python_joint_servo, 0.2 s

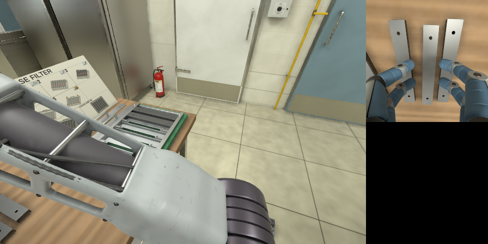R joints -33 53 61 0 67 98, 891 396 89, -1 0 -100, 43 -91 0, 41, tips 19 -28 146, 18 28 146, -18 29 146, -18 -28 146. Torso joints 392. Base. Camera 277 126 535, 53 -58 -62, -74 -67 0
arm.servo_j([-0.579, 0.925, 1.059, 0.006, 1.168, 1.709])
arm.gripper.move(0.041)
arm.move_thumb(0.019, -0.028, 0.146)
arm.move_index(0.018, 0.028, 0.146)
arm.move_middle(-0.018, 0.029, 0.146)
arm.move_ring(-0.018, -0.028, 0.146)
torso.move(0.392)
base.move(0.000, 0.000, 0.000)

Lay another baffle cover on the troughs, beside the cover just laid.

arm.servo_j([-0.636, 1.013, 0.883, 0.007, 1.247, 1.757])
arm.move_index(0.018, 0.029, 0.146)
arm.move_middle(-0.018, 0.028, 0.146)
arm.move_ring(-0.018, -0.029, 0.146)
